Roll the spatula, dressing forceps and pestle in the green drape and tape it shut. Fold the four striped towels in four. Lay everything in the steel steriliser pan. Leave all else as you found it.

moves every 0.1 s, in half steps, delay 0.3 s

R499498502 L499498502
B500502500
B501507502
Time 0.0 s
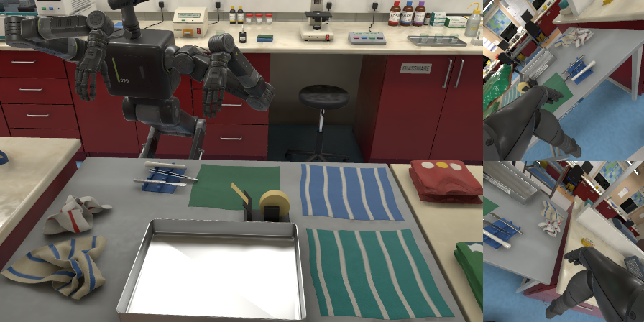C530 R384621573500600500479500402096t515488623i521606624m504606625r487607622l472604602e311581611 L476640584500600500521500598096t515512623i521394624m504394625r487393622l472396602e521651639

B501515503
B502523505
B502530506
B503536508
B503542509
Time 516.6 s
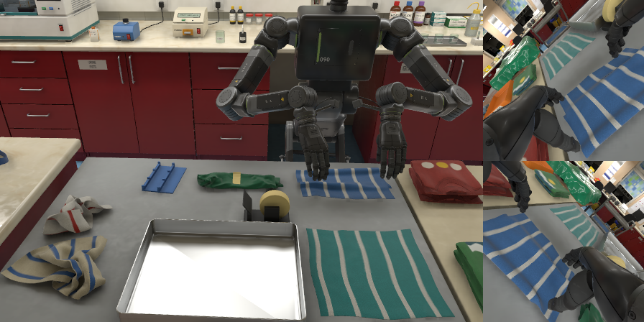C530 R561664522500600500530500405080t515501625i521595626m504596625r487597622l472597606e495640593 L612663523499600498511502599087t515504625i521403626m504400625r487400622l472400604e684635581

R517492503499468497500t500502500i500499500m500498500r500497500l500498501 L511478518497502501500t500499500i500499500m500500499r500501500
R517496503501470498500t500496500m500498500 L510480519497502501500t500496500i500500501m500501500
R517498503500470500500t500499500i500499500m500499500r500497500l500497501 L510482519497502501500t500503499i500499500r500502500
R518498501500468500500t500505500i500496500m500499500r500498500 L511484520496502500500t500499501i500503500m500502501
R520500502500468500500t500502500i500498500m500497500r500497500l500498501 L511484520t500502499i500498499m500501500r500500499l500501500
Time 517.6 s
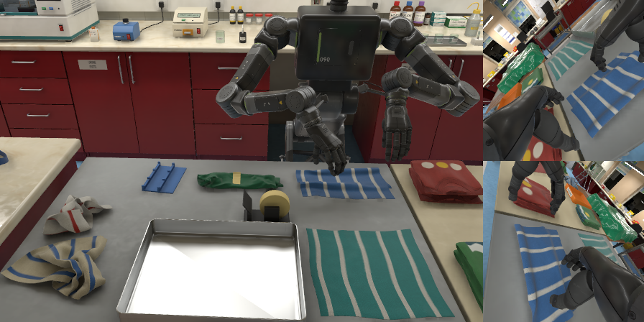C530 R570662522501600500575499434066t515508625i521588626m504589625r488589621l472591609e495635588 L617654531499600492514508599085t515502625i521401625m504403625r487402622l472403606e691633585

R522504501500468500500t500506500i500496500r500497500l500498500 L514486524497502501500t500502500i500499500r500501500
R522504501500470500500t500497500i500499500m500498500 L516486525497502501500t500496500i500503500m500502500
R522506501500470500500i500501500m500500501r500498500l500498500 L517488526497502501500t500501500i500501500m499500500
R522508501501470498500t500503499i500498500m500498500 L517490526497502501500t500496500i500502500m500502500l500501500
R524510502501468498500t500499500i500499500m500499500r500499500 L516490528497502501500t500503499i500500499m500501500l500498499
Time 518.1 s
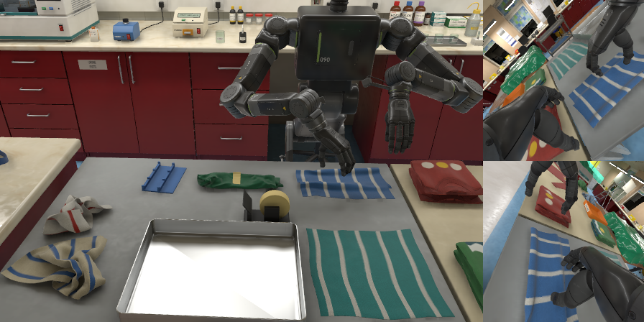C530 R575663522501600500590499456057t515512625i521584626m504585625r488585621l473587609e499634584 L620650537498599490516510598084t515502625i521403626m504404625r487403622l472403606e697630587

R524512502498468499500t500502500i500498500m500498500r500498500l500499500 L516490528498502499500t500500499i500501500r500501500l500501501
R522512501498470499500t500509499i500494499m500496499r500497500l500498500 L516492528498502499500t500492501i500505501m500503500l500501501
R519512499500474500500t500502500i500497500m500497500 L516494525498502499500t500501500i500500501m500499500
R516510500500480500500t500505500i500496500m500497500 L513496521497502501500t500502500i500499500m500499500r500501500
R513508501500484500500t500496500i500501500m500499500l500499500 L509496517t500504499
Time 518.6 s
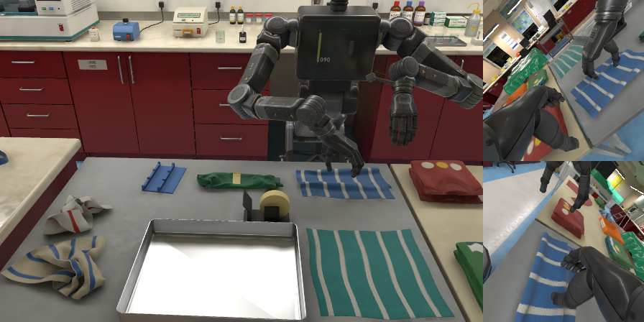C530 R581667522501600501599499483052t515514625i521581625m504582625r488582621l473584609e506633580 L625648543498599488517512598077t515499625i521407626m504407625r487404622l472403606e703628593

R508504502500490500500i500501500 L505496512
Rt500497500
hold
R499498502 L499498502
hold
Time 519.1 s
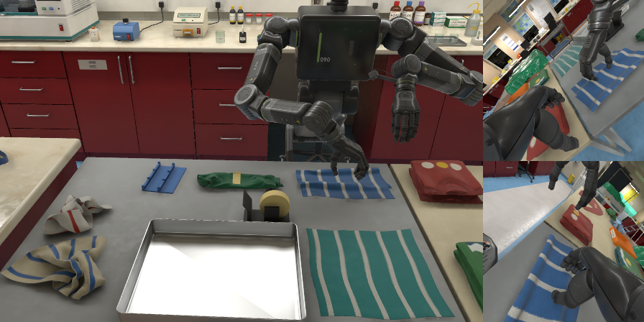C530 R584668522501600501600499495050t515514624i521579625m504580625r488581621l473582609e511632578 L627648547497599487518514597079t515500625i521406626m504406625r487405622l472404607e706627596

hold
R495496501 L497498498
R489494503 L495498493
R480492502 L492500486501498498500
R475490504 L488500481
R467488502498502499500 L484502475503498499500
R461486503 L483504469503498499500
R459486504e466490511 L484508468503496499500
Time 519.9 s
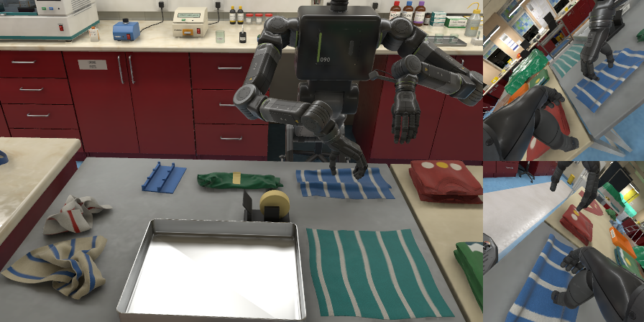C530 R583668522501600501600499495051t515514624i521580625m504580625r488581621l473582609e510632578 L627648545498599487518513597080t515500624i521406626m504406625r487405622l472404607e705627595

R458486506500502500500 L482508467503496499500t500501500
R459486504 L483510469503496499500
R459486504500502500500 L483510469503498499500
R459486504498502499500 L483510469503498499500
R459486504 L482510471503498499500
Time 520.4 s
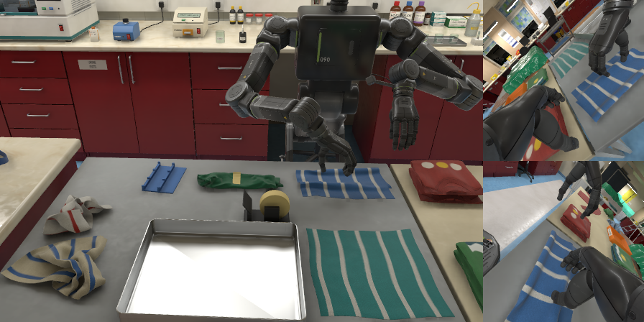C530 R574665522502600500600498494051t515514624i521580625m504580625r488581621l473582609e503631580 L623650538499599490515511598080t515500624i521406626m504406625r487405622l472404607e699630590

R459488504500504500500 L482510471503496499500
R459488504500506500500 L483512474503496499500e479500481
R459488504500506500500 L483514474503498499500
R459488504500506500500 L483516474503498499500
R459488504500506500500 L483518474504498500500
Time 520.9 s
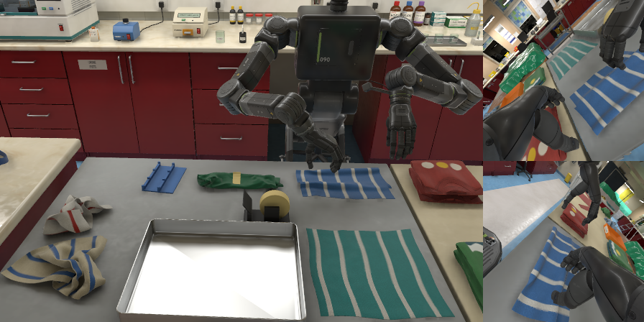C530 R564662523502600500600498492051t515514624i521580625m504580625r488581621l473582609e496630583 L619653530499600493513507599081t515501624i521406626m504406625r487405622l472404607e693631585

R459488504500506500500 L484520475
R459488504500508500500 L483522477503498499500
R460488505500508500500 L482522478503498499500
R459488504500506500500 L482524478
R459488504500506500500 L484524479503498499500m500499500r500499500
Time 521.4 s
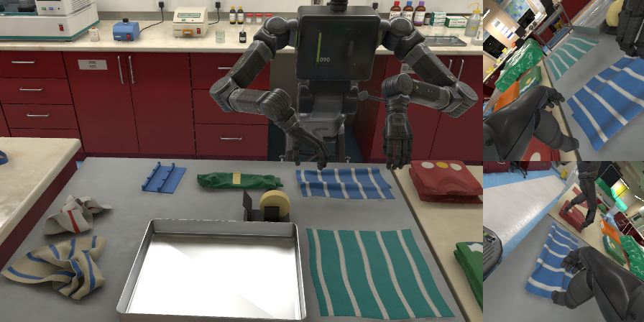C530 R554660523502600499599498487051t515514624i521580625m504580625r488581621l473582609e489629588 L615657523500600496511504599081t515501624i521406626m504406625r487405622l472404607e688632581

R464490502500506500500 L485524482
R470492504502506501500 L487520483502498501500
R477494503 L491516488502500501500
R483494502500502500500 L495512493
R490496501 L497510498
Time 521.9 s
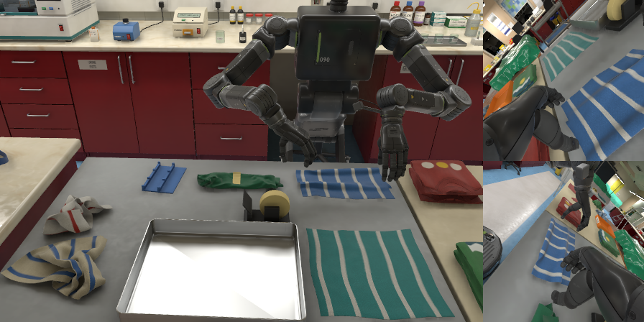C530 R544658524502600499598497481051t515514624i521580625m504580625r488581621l473582609e483627592 L611664517501600499510501600081t515501624i521406626m504405625r487405622l472404607e682634579

L500510500
L501512503
L502512501
L501514503
L501512503
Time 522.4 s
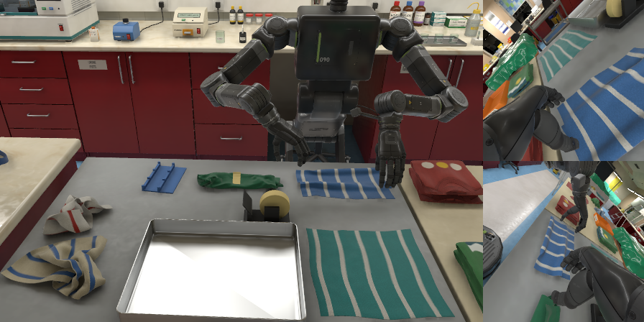C530 R540657524502600500598498479051t515514624i521580625m504580625r488581621l473582609e482626593 L609668515500600500510500600081t515501624i521406626m504405625r487404622l472404607e679635578

L501512503
L502512501
L502514501
L502512501
L501508503
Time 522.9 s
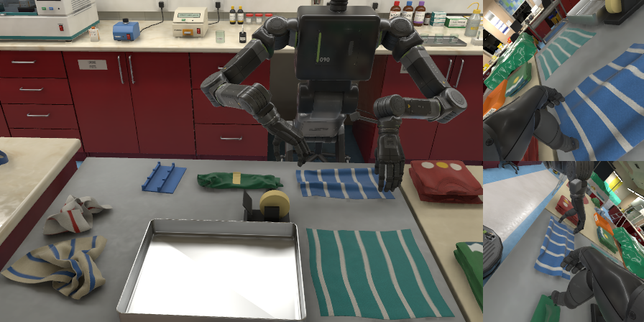C530 R540657524502600500598498479051t515514624i521580625m504580625r488581621l473582609e482626593 L609672515500600500510500600081t515501624i521406626m504405625r487404622l472404607e679637580

hold
hold
hold
L500498500500498500500
L500502500
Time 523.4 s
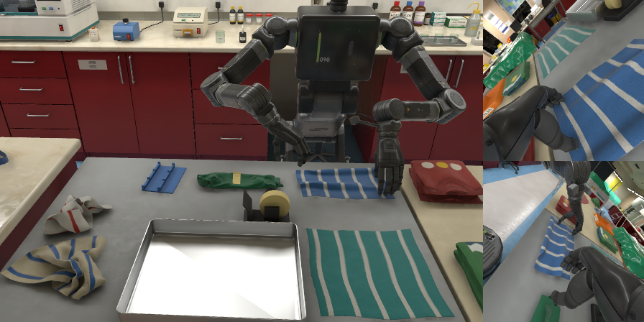C530 R540657524502600500598498479051t515514624i521580625m504580625r488581621l473582609e482626593 L609674516500600500510500600081t515501624i521406626m504405625r487404622l472404607e679638580

L502504501
L501506503
L501506503
L501508503502500501500
hold
hold
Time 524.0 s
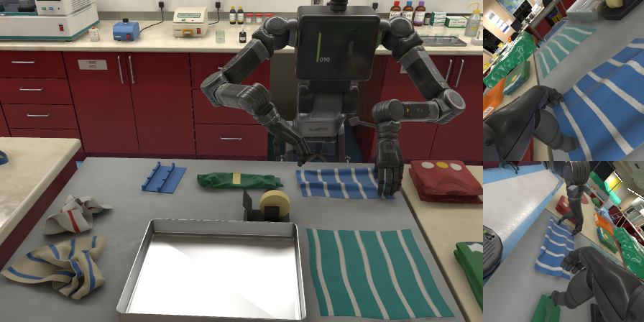C530 R540657524502600500598498479051t515514624i521580625m504580625r488581621l473582609e482626593 L609675515500600500509500600081t515501624i521406626m504405625r487404622l472404607e679638581

hold
L502506504
hold
Lt501499500m501500501
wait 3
L501506503500500500500
hold
L502506504500502500500
L501506505t500498501i500499500r500503500l500502501
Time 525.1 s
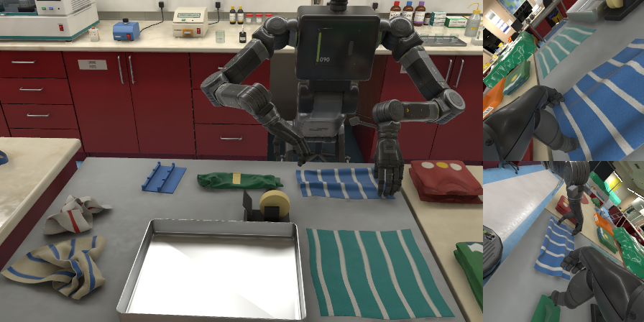C530 R540657524502600500598498479051t515514624i521580625m504580625r488581621l473582609e482626593 L609675515500600500509500600081t515502624i521406626m504405625r487404622l472404607e679638581

Lt500491501i500502500m500502500r500506500l500504502
L502508508t500480501i500508501m500505500
L503506511t502466498i500516501m500509500
L504506509t503459494i500519500m500511499r500502500l500502501
L505508507t503467493i500517498m500512499r500505500l501505501
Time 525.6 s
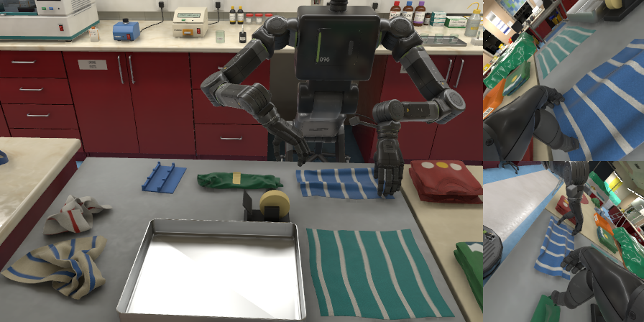C530 R540657524502600500598498479051t515514624i521580625m504580625r488581621l473582609e482626593 L609675515500600499510501600080t515501625i521406626m504405626r487408622l472406608e679638581

L502506508t502484494i500512497m500509498r500505500l501506501
L503506511t499507501i500501499m500502500l500503500
R501496503 L503504511t498520505i500496501m500501501r500506500l499503500
L503502511t498531505i500487501m500495501r500501500l499500500
L504504509t499518503i500493501m500501501r500505500l500504500
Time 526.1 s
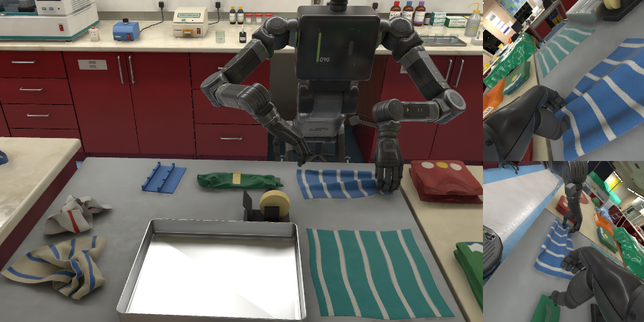C530 R540657524502600500598498479051t515514624i521580625m504580625r488581621l473582609e482626593 L609675517500600499510501600017t517457619i521429625m504421624r487414622l473413609e680639582

L504504509t499515501i500492500m500498501r500500499l501501500
L504506509t500508501i500501500m500502500r500503500l501503500
L503506511t500507501r500501500
L503508511t500499501i500505500m500504500r500504500l500504500
L503508511t501491500m500502500r500505500l500505500
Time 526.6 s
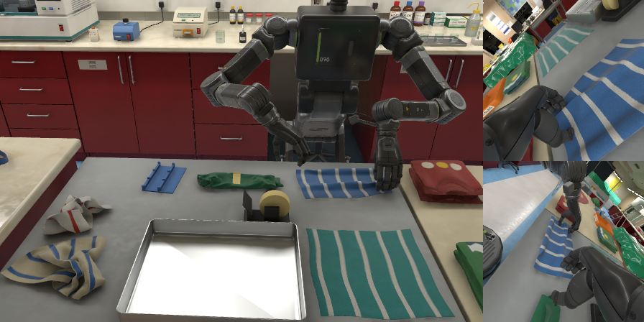C530 R540657524502600500598498479051t515514624i521580625m504580625r488581621l473582609e482626593 L609675519500600499510501600050t515484624i521418626m504419625r487419621l473417609e681639582

L503508511t502479496i500509499m500505499
L504508509t503466491i500516497m500509498r500504500l500504500
L505506507500500500500t503470491i500516497m500510498r500505500l500505500
Lt501488496i500509498m500508499r500507500l500507500
L502504504t499504503i500502501m500504501r500508500l500508500
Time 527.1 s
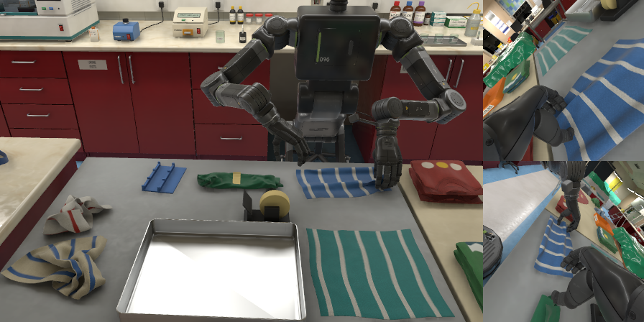C530 R540657524502600500598498479051t515514624i521580625m504580625r488581621l473582609e482626593 L609675520500600500510500600039t515478624i521425625m504423625r487425622l473423609e681639583

Lt499510505i500499501r500507500l500507500
Lt499510504i500498501
L502506504t499507503i500498501m500501501r500504500l500504500
Lt499505502i500497501m500500501
Lt500505502
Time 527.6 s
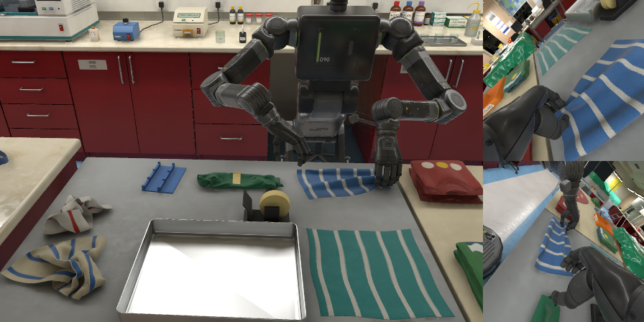C530 R540657524502600500598498479051t515514624i521580625m504580625r488581621l473582609e482626593 L610675521500600499510501600007t516458620i521438624m504435624r487435622l473433609e682640583

Lr500501500l500501500
Lt500506502
L502506504503498499500i500498501
L502506504504498498500
L502504504
L502504504503500499500r500501500l500501500
L502506504t500506501i500497501m500498501r500498500l500498500
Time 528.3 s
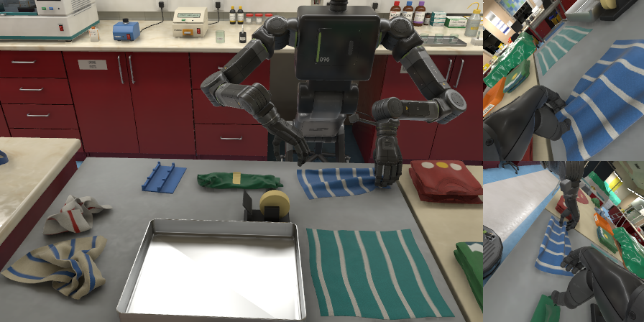C530 R540657524502600500598498479051t515514624i521580625m504580625r488581621l473582609e482626593 L610675521500600499510501600014t516464623i521436624m504435624r487439622l472437609e682640583

L501508505i500498501m500499501r500497500l500497500
L503508506t500511501i500493501m500494501r500490500l500491500
L502508508t500505501i500498501m500498501r500495500l500495500
Lt500510500i500492500m500493500r500492500l500492500
L503510506t500506500i500496500m499497500r500499500l500499500
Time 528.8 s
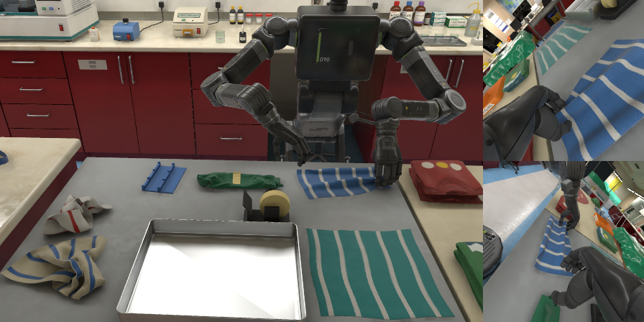C530 R540657524502600500598498479051t515514624i521580625m504580625r488581621l473582609e482626593 L610675521500600500509500600018t515468624i521435625m504435625r487438622l472436609e681640583

L502510508t500512500i501490500m499492500r500495500l500494500
Lt500509501i501493501r500498500l500498500
L502508508t501514500i501487500m500489500r500493500l500493500
Lt501510500i500491500m500492500r500497500l500497500
L503508506t501513500i500487499m500489500r500493500l500492500
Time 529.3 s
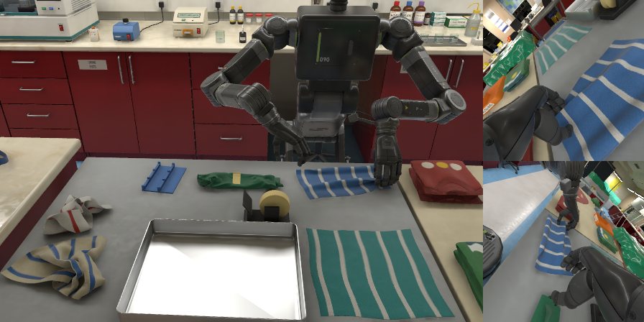C530 R540657524502600500598498479051t515514624i521580625m504580625r488581621l473582609e482626593 L610675522500600500509500600033t515477624i521430625m504429625r487429622l472427610e682640583

L503508506t501512499i500488499m501489500r500492500l501494500
Lt500510500i500490500m501490501l500494499
Lt500505500i500496500r500497500
Lt500488501i500508501m500502501r500503500l500502500
L502506504503500499500t501473498i499517500m500508500
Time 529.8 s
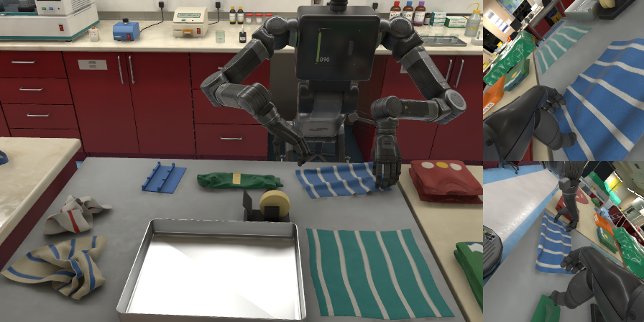C530 R540657524502600500598498479051t515514624i521580625m504580625r488581621l473582609e482626593 L610675523500600500509500600064t515493624i521413624m504415624r487419622l472417610e682640584

Lt502460493i499523498m500512499
Lt503465492i499519498m500512499r500503500l500503500
Lt501484495i500513498m500511499r500508500l500508500
L502502504t499502502i500505500m500508501r500512500l500511500
L502502504t498509505r500511500l500511500
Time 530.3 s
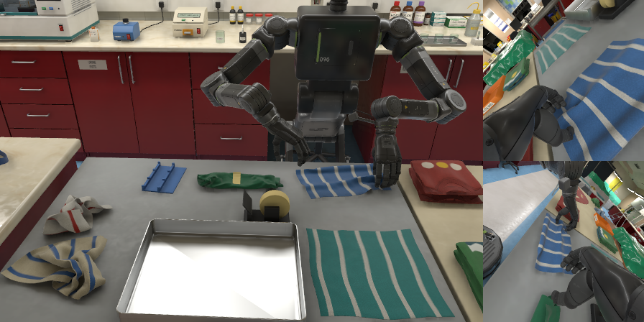C530 R540657524502600500598498479051t515514624i521580625m504580625r488581621l473582609e482626593 L610675523500600501509499600035t516472622i521425624m504419624r487419622l472417609e682640584

Lt499510504i500498501r500508500l500508500
Lt499507503m500501501r500505500l500505500
Lt500505502i501498502r500503500l500503500
Lt500505501
Lt500504501r500502500l500502500
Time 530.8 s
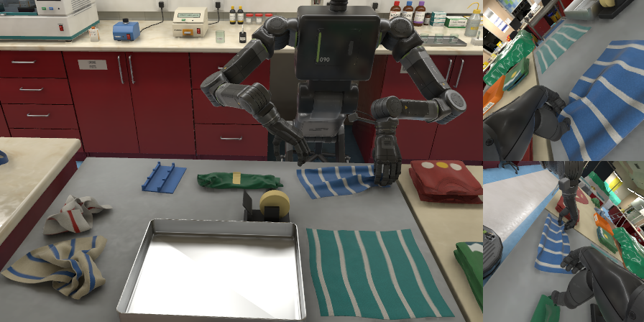C530 R540657524502600500598498479051t515514624i521580625m504580625r488581621l473582609e482626593 L610675523500600501509499600015t516464622i520436623m504431624r487433622l472431609e682640584

Lm500501501r500502500
hold
Ll500501500
Lt500503500i500497500m500499500r500499500l500499500
L501506505500500500500r500497500l500498500
Lt500505501i500496501r500494500l500494500
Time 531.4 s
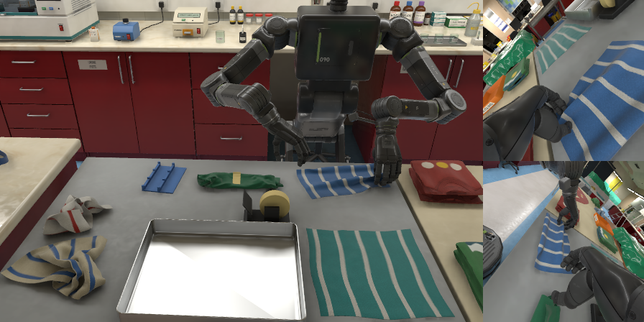C530 R540657524502600500598498479051t515514624i521580625m504580625r488581621l473582609e482626593 L610675523500600501509499600020t515470624i521436625m504433625r487438622l472436609e682640584

Lr500494500l500494500
Lt500503501i500498501r500499500l500499500
Lt500498501i500503501m500504501r500504500l501504500
Li500503500
Lt500499500i500501500m499500500r500504500l500504500
Lt501485496i500508498m500503499r500506500l500505500
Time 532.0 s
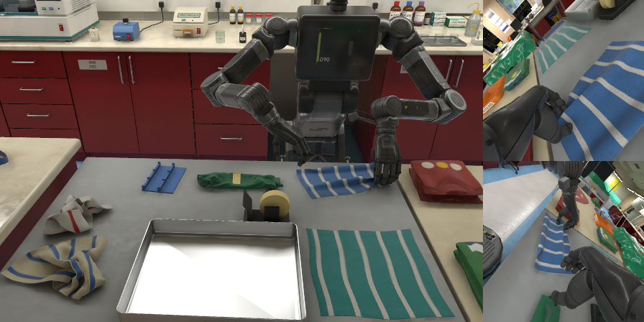C530 R540657524502600500598498479051t515514624i521580625m504580625r488581621l473582609e482626593 L610675523500600500509500600023t515472624i521435626m504433625r487434622l472432610e682640584

L502506501t503473490i499514495m500506497l500505500
L503502499t504467485i499518493m500510496
L502498501t503475487i499515494m500508497r500502500l500502500
L503496499
L503494499t503476488i500517494r500502500l500502500
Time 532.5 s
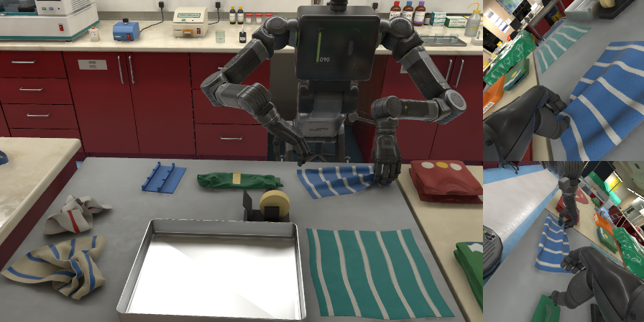C530 R540657524502600500598498479051t515514624i521580625m504580625r488581621l473582609e482626593 L610675523500600501509499600001t516457621i520442624m504440623r487441622l473439610e682640584

Lt503476487i500518493m501506498
L500496500t503475487i499519493m501507498r500502500l500503500
L500498500m500508498r500502500
Li499520492r500502500
Lt504475486i501522491m500508497r500502500l500502500
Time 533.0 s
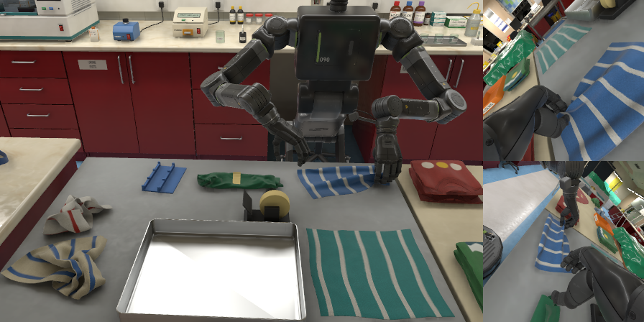C530 R540657524502600500598498479051t515514624i521580625m504580625r488581621l473582609e482626593 L610674523500600501509499600000t517456621i521441625m504441623r487443622l472442610e682640583

Lm501508497r500502500
hold
Lm501508496l500501500
Lt502475486i498523490m500509496r500501500
hold
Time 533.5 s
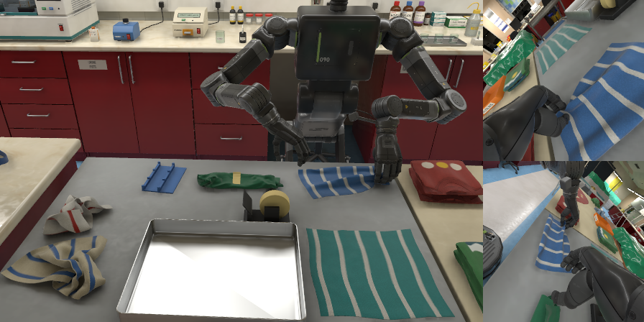C530 R540657524502600500598498479051t515514624i521580625m504580625r488581621l473582609e482626593 L610674522500600501509499600000t518454620i521441626m504443624r487447622l472445610e682640583

hold
Lt500475486i493522491r500501500l500501500
Li492521491
Lt501474486
Li494522490m501508496r500501500
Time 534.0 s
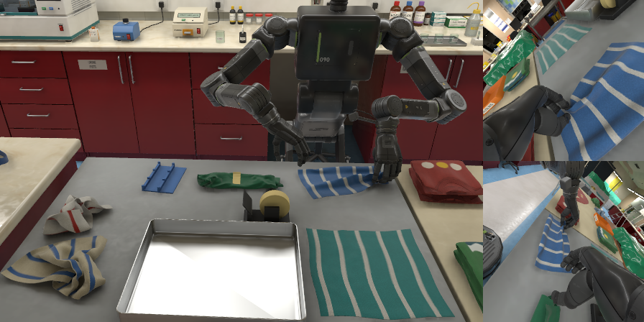C530 R540657524502600500598498479051t515514624i521580625m504580625r488581621l473582609e482626593 L610674522500600501509499600000t520454621i527442626m504444624r487448622l472446610e682640583

Ll501501500
Lt502474485i495524489
hold
hold
R502498501500504500500 L500494500r500501500
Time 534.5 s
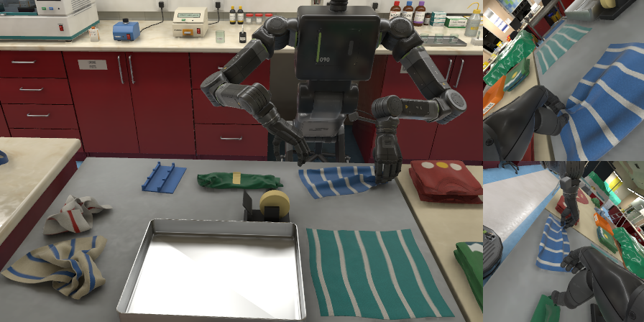C530 R540657524502600500598498479051t515514624i521580625m504580625r488581621l473582609e482626593 L610674522500600501509499600000t517453621i516440626m504445624r487449622l472447610e682640583

R503498499500508500500 L501488498i495525489m500508497
R504498500499514502500 L499484497
R505496499500516500500 L499484497l500501500
R508496498500520500500 L499484497i499527488
R507498495500524500500 L502484497498500499500
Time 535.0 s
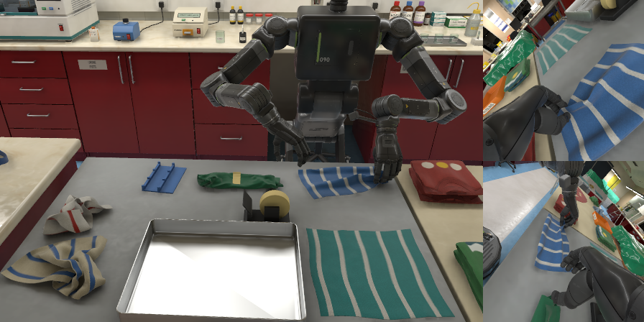C530 R540657523502600500597498476051t515514624i521580625m504580625r488581621l473582609e481626593 L610673522500600501509499600000t519452621i522440627m504447624r487450622l473447610e682639583

R509498496500528500500 L502484497i499527489
R511498497500528500500 L502484497
R511498497500526500500 L502484497t501474485
R511498497499526502500 L502484497m501507496r500501500
R511496497499528502500 L499484497l500501500
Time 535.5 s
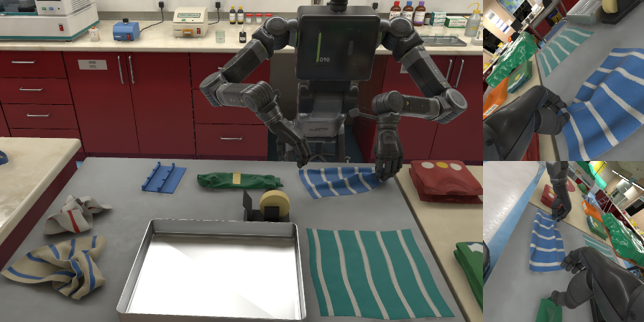C530 R542657522502600499590498457051t515514624i521580625m504580625r488581621l473582609e480627595 L610670521501600500509500600000t519452621i522440627m504447624r487450622l473448610e681638582

R511496497500528500500 L499484497
R512498495500526500500 L501484498
R514498496500526500500 L502486497
R514498496500528500500e501500498 L500486496
R513498498500528500500 L499484497
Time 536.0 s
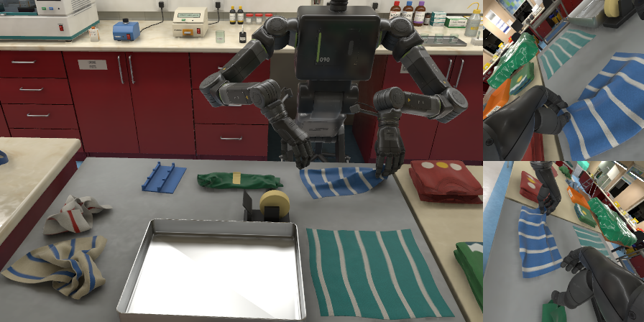C530 R544657521501600499578498437051t515514624i521580625m504580625r488581621l473582609e480628596 L610666520501600500509500600000t520452621i524440627m505447624r487451622l473449610e681637580

R512498495499526502500 L501484498
R514498496499526502500 L501484498499502502500
R515500497500526500500 L501484498
R515502497500526500500 L499484497
R515502497500526500500 L501490498
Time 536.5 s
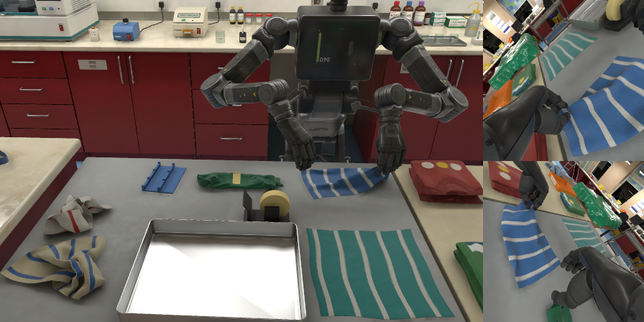C530 R547657519501600499562499421051t515514624i521580625m504580625r488581621l473582609e481629595 L610663519501600500509500600000t520452621i524440627m505447624r487451622l473449610e680636579

R516502496500528500500
R518502497500528500500
R518502497499526502500
R518502497499526502500
R518502497502526501500
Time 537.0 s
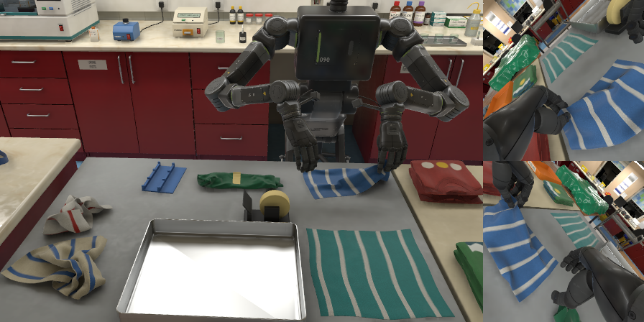C530 R551658518501600499540499408051t515514624i521580625m504580625r488581621l473582609e486632593 L610661518500600500510500600000t520452621i524440627m505447624r487451622l473449610e680635578

R517504498502528501500
R518504497500526500500
R515504497500524500500
R514502499500520500500
R512502500499516502500
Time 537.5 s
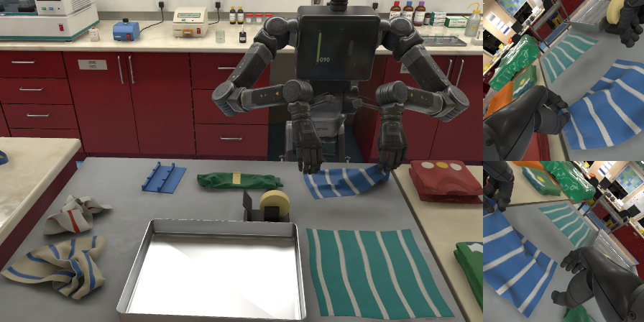C530 R555659517500600500520500402051t515514624i521580625m504580625r488581621l473582609e491634590 L610661518500600500510500600000t520452621i524440627m505447624r487451622l473449610e680635578

R509500501499510502500
hold
R502498501500502500500
hold
hold
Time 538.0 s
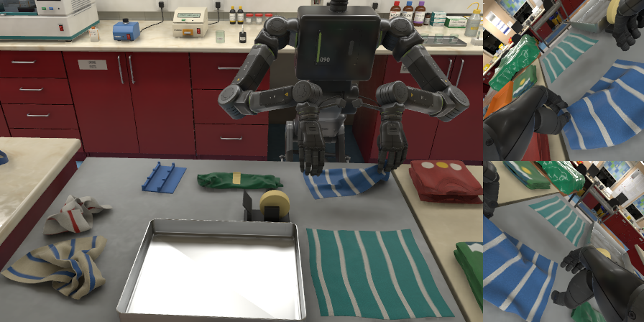C530 R558660516500600500506500400051t515514624i521580625m504580625r488581621l473582609e497636588 L610661518500600500510500600000t520452621i524440627m505447624r487451622l473449610e680635578

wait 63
R502498501503500499500
R503498499504498500500t500499500i500501500m500501500l500501500
R505498496506498501500
R506500494508498502500r500501500
R509500492511498502500
R509500492512496500500t500499500i500501500m500501500l500501500
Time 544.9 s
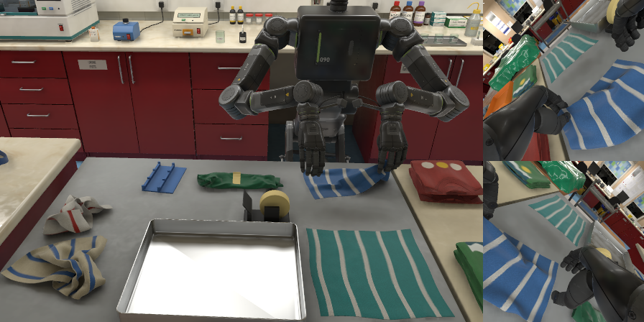C530 R558660516500600501506501400051t515514624i521580625m504580625r488581621l473582609e498636587 L610661518500600500510500600000t520452621i524440627m505447624r487451622l473449610e680635578

R509502492512496500500
R509504492513496501500t500499500i500501500m500501500r500501500l500501500
R509504492513496501500t500499500i500501500
R508504493512496503500t500499500i500501500m500501500r500501500l500501500
R507506495513496501500
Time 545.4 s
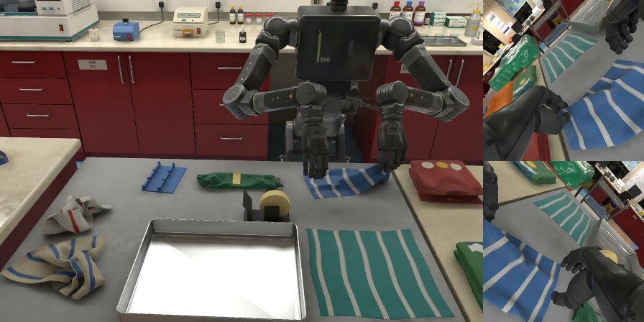C530 R560661514499599511509511401054t515513624i521581625m504581625r488582621l472584609e502634582 L610661518500600500510500600000t520452621i524440627m505447624r487451622l473449610e680635578

R505506496513498501500t500499500i500501500m500501500r500501500l500501500
R505508496513498501500t500499500
R505510496512496503500t500498500i500502500m500502500r500502500l500501500
R504512498512496503500i500501500r500501500
R502512497513496501500
